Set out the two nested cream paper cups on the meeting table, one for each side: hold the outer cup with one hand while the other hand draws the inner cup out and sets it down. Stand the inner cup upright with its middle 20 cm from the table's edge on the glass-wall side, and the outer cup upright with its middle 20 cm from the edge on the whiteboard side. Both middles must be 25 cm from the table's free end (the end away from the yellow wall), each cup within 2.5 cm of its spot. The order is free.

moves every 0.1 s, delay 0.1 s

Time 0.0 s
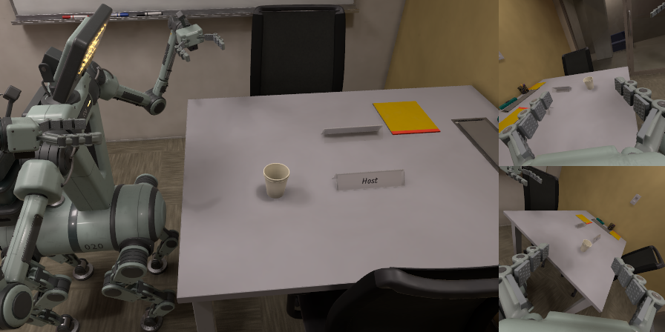C540 R416621422581529551558475422116e379676350 L466633552549507413413511452116e402706597

hold
R500498500 L500498500
R500491500e500491500 L500491500e500491500
R500483500e500483500 L500483500e500483500
R500477500e500477499 L500477500e501477501
R500476500e501474498 L500475500e502476502
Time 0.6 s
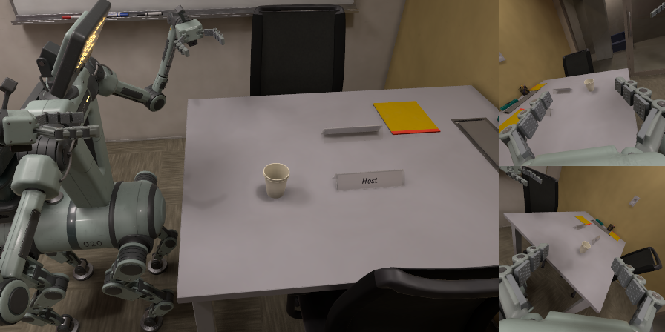C540 R416615422581529551558475422116e379672350 L466628552549507413413511452116e402702597

R500477500e501476499 L500477500e501478501
R500479500e500479500 L500479500e500480500
R500481500e499481500 L500481500e499481499
R500482500e499483501 L500482500e499482499
R500487500e499489503 L500487500e497485497
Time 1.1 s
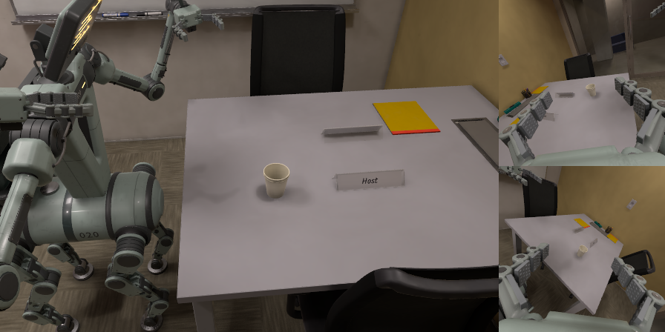C540 R416603422581529551558475422116e380659349 L466616552549507413413511452116e403690598

R500494500 L500494500
hold
hold
hold
hold
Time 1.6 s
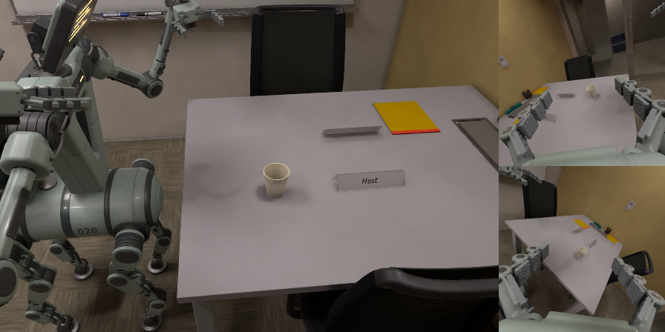C540 R416600422581529551558475422116e379656350 L466613552549507413413511452116e402686597

R507507493500500500460 L503507495500500500480
R515515486500500500460 L506516490
R525521480500500500460 L509524483
R533526478 L511529479
R539529480500501500460 L514532475
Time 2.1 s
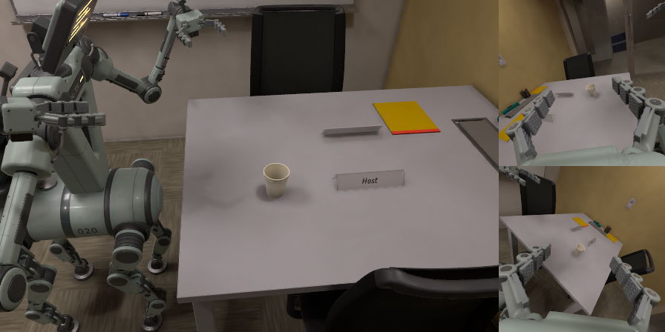C540 R425607416581529551558475423106e378667355 L469621547549507413413511452103e400691593

R542530484500501501460 L516533473
R545529489499502504460e487514511 L516533472501500501500e495516478
R548527494498503509460 L516532471503499503500e497512481
R549525499497504513460 L517530469504499504500
R549523503497505515465 L518529469504499504500
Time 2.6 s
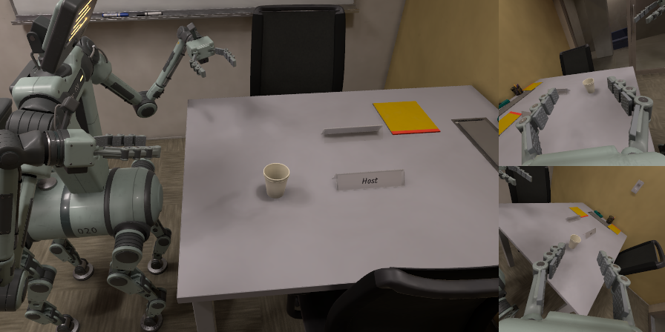C540 R449623410578538550559480422059e372679362 L478639531549511413413510452096e397700582

R549522508497505515500 L518529468504499504500
R549520512497504516500 L518528468504499505500
R549519515497504516500 L518526467504499505500
R548519517496505515500 L519525467505499504500e512502484
R547518521496505515500 L519525467505499504500e513502482
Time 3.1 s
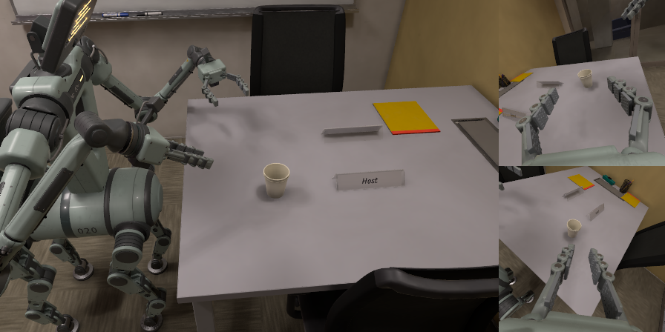C540 R476635416566563541558493419031e380650348 L488655513549521415413506452096e399702576

R546517523497504516500 L519525466504499505500e513501483
R545518525497504516500e547415517 L520526467504499505500e513500483
R544518526497504515500e553428529 L520525467504499504500e514500482
R543519528497504515500e557442538 L519525467504499504500e513499481
R542521529498504515500 L518526469504499505500e512498481
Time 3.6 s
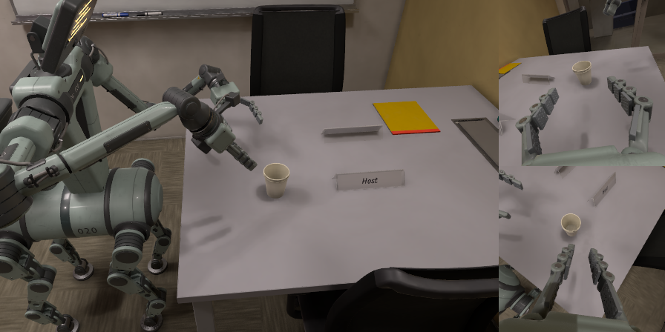C540 R501646429545583532552504415031e404604354 L499669494547532418413503451096e406703565

R538523529498504514500 L517524472504499504500e511498482
R532525527498504513500 L515523476504499504500
R524524523498503510500 L512520481503499503500
R517522518499502507500 L509516485502499502500
R510517512499501504500 L505511490
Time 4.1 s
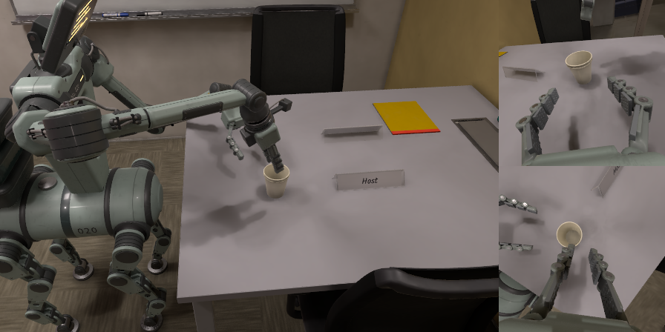C540 R518659442525593526545512411031e432591377 L507681481546540421413500450096e412702556

R506511507 L503507494
R503506503 L502504498
L501502499
R500501501
hold
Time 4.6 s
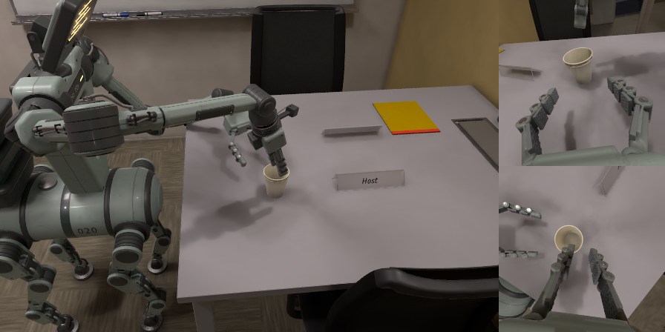C540 R520664444523594525544513411031e437592382 L508684478546541421414500450096e413702554

hold
hold
R501503501500500500492 L504506493
R502507502 L509513485
R503511503 L514517476
R503512503 L517517470
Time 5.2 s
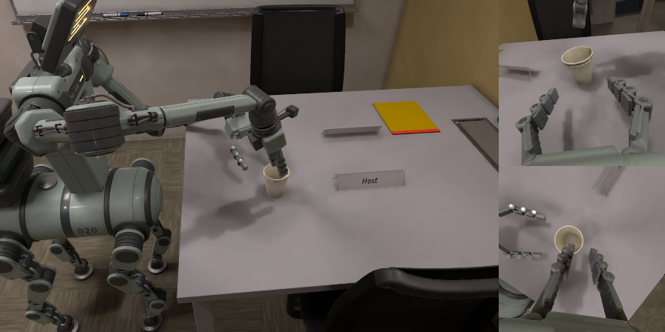C540 R521665445523594525544513411031e437592382 L510687475546541421413500450096e413702552

R502511503 L518514468e510496474
R502510503501500499500 L517511469500499500486
R502509503 L515506473
R502507502 L513502477
R501505501 L510500484
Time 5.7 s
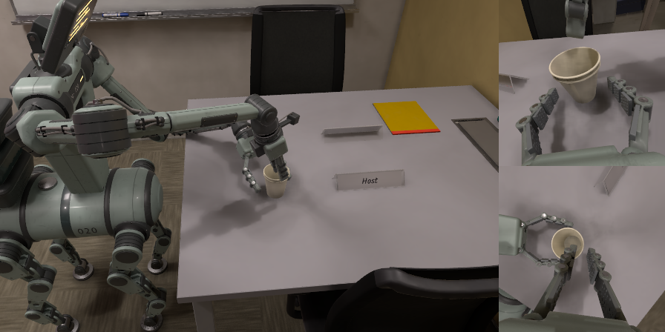C540 R522671446523594526544513411023e440594383 L520694459546541421414500450096e419699540

R501503500 L506500489
R500502501 L503500494
hold
R500500500
L500500501500500500460
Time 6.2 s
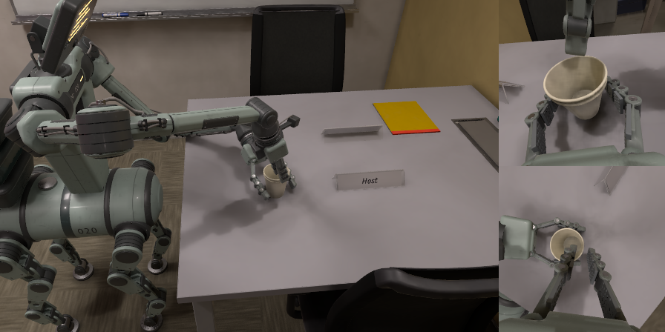C540 R522673447524594526544513411023e440595384 L523694453546541421414500449082e422697536

hold
L500500500
hold
hold
hold
hold
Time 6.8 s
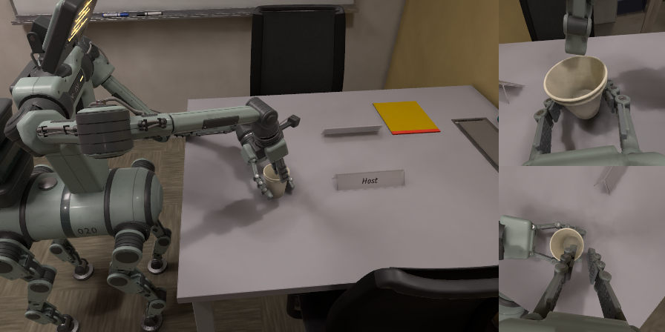C540 R522673447524594526544513411023e440595384 L523694453546541421414500449060e422697536

hold
hold
hold
R501505501
R502510502
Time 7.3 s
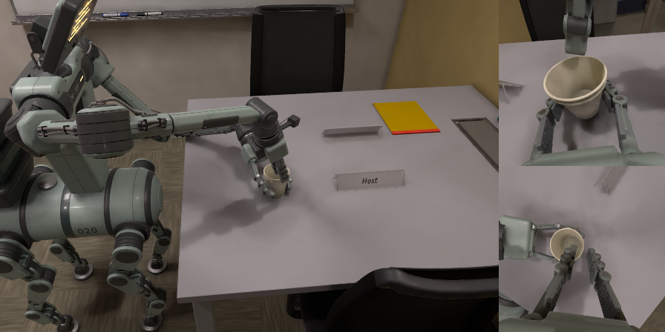C540 R522673447524594526544513411023e440595384 L523694453546541421414500449057e422697536

R503510502
R502507501e504505501
R501504501e502504500
R501502500500501500500e501502500
hold
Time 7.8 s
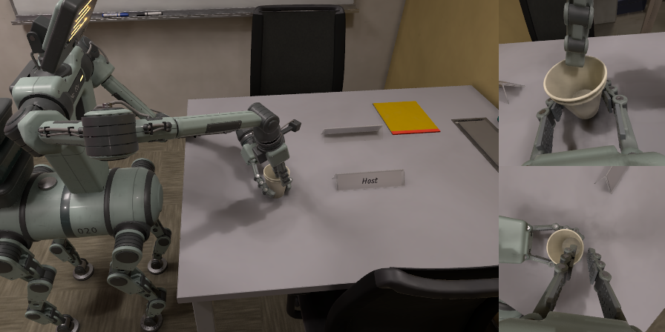C540 R523677448523594526544513411023e442597385 L523694453546541421414500449056e422697536

hold
R500500500500500500477
hold
hold
hold
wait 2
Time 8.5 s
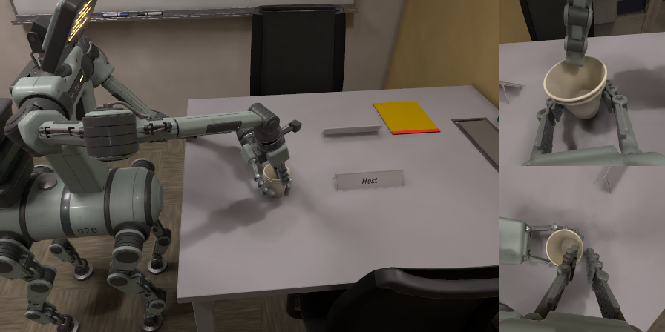C540 R524677448524594525543513411011e442597385 L523694453546541421414500449056e422697536

hold
hold
hold
R500498500
R500497499
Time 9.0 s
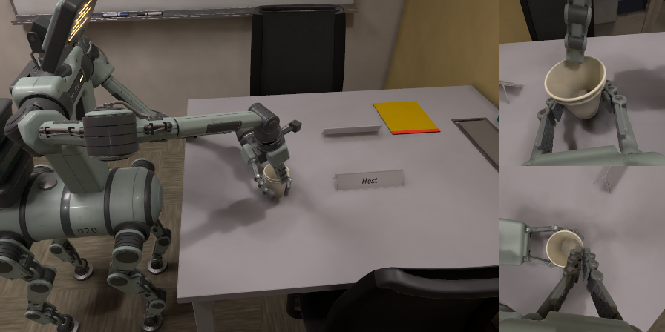C540 R524677448524594525543513411003e442597385 L523694453547541421414500449055e422697536

R500495499
R500495499
R500494499
R500494498
R501493498
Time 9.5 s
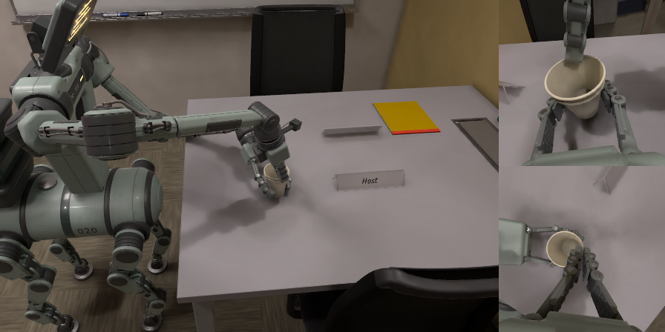C540 R524676448524594525543513411003e442596385 L523694453546540421414500449053e422697536

R501493498
R501493498
R501493498
R501492498
R501492498
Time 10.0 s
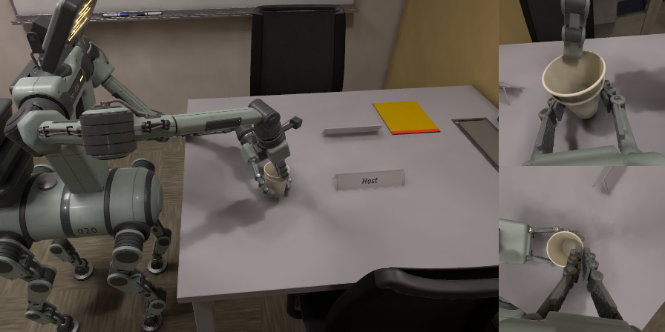C540 R524674447524594526543514411003e441596385 L523693453546540421414500449052e422697536

R501492498
R501492498
R501492499
R501493499
R501493499
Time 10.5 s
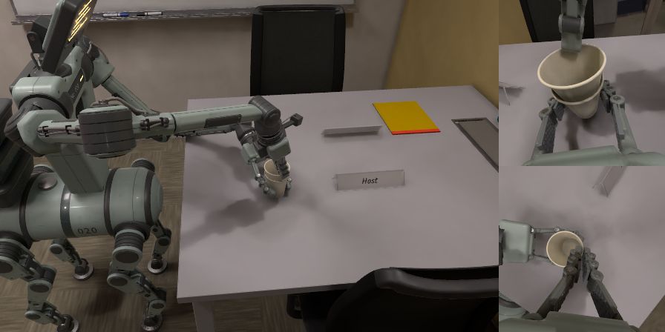C540 R524672447523594525543513411003e441595385 L523693453546541421414500449051e422697536

R501493499
R500492499
R500492499
R501493499
R501493499
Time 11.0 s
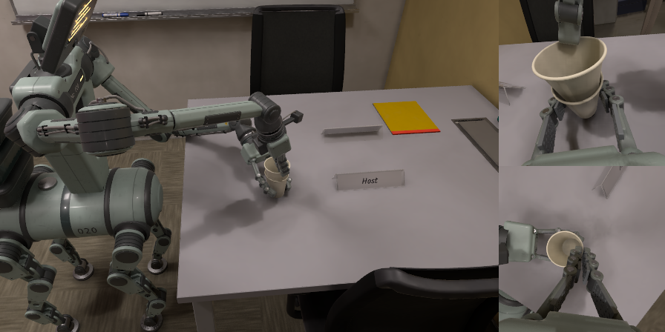C540 R524670447523594525543513411003e441594385 L523693453546540421414500449049e422697536

R501493499
R500493499
hold
hold
hold
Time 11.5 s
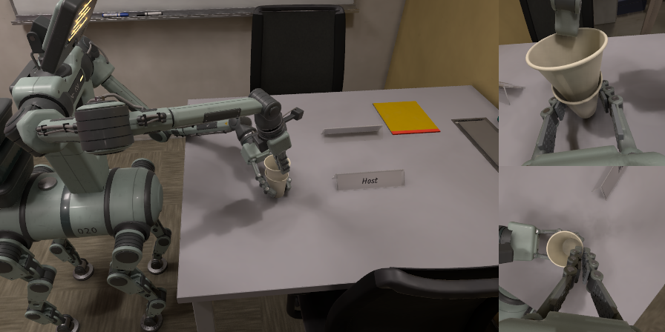C540 R524667447523594525543513411002e440593385 L523694453546541421414500449048e422697536

hold
R500497500
R500496500 L500502501500500500510
R500496500 L500502501500500500507
hold
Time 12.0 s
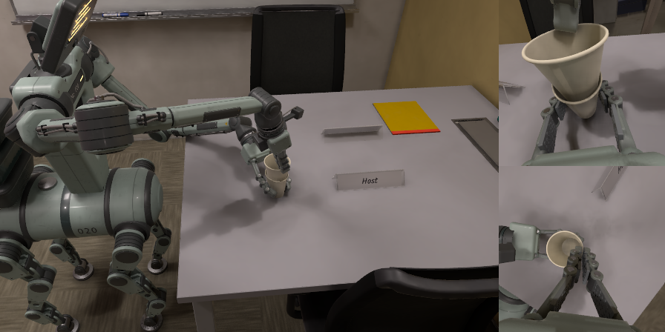C540 R524667447523594525543513411002e440593385 L523694453546540421414500449047e422697536

hold
hold
hold
R500500500
R500493500 L500500500
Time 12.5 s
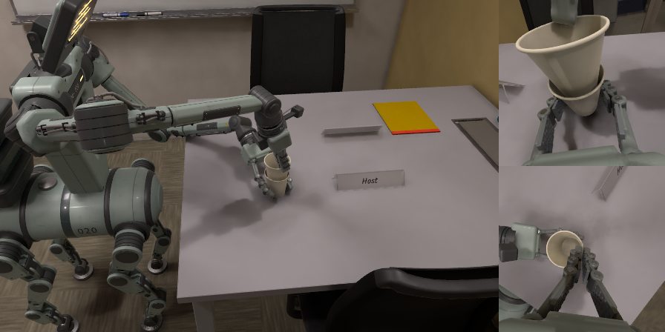C540 R524666447524594525543513411002e440593385 L523694453546541421414500449056e422697536

R500485500
R499477499
R498473496500502500500e494493498 L500499502
R496476488499505501500 L498496510500498500500
R494482479498509501500 L497492520500494500500
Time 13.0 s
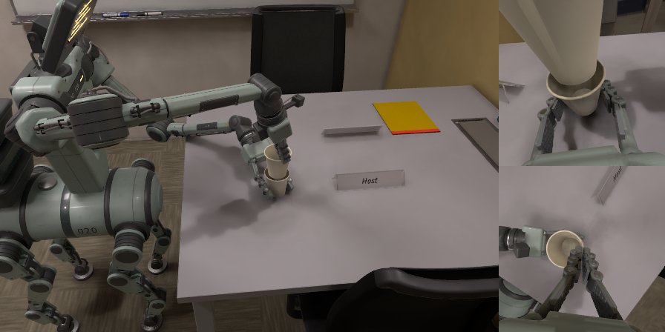C540 R524657446524594525542513410002e438590385 L523694453546541421414500449057e422697537

R491493469498512501500 L496489531500491500500e486511512
R488504461498515501500 L494488539500489500500e482513514
R488517458498517501500 L494490545499487500500e480513516
R488526460497518501500 L494491549500487500500e479512517
R490534468497517501500 L493493550500487500500
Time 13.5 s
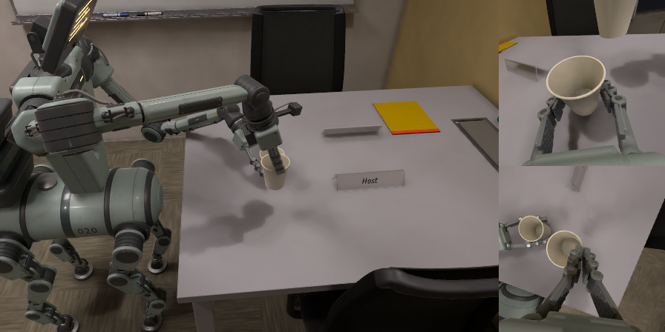C540 R519655428528595516519511402002e429588376 L520689472560540431424500435057e414703544

R493537476497515501500 L493493550500486500500
R496534485498511501500e502507497 L493495550500486500500
R497529493499507501500e505508499 L493496550500486500500
R498521497 L493498551500486500500
R499513499499501500500 L493499551500486501500
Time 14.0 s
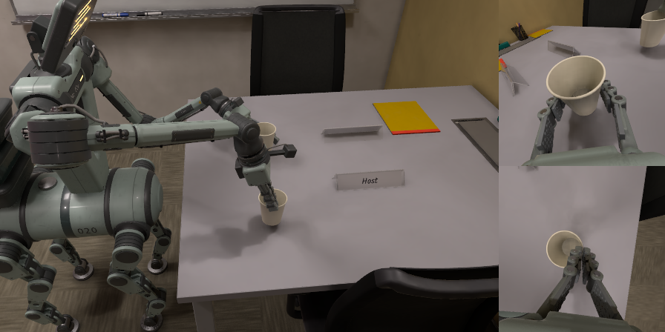C540 R515674417528596505494507400002e427591372 L515685499576540448444500417057e402708552

R500507500 L493500551500486501500e480506507
R500504500500500500518 L493502551500486500500e480506506
L493504551500486500500e479506507
R500500500 L493506550500487500500e480505506
L494509546500488500500
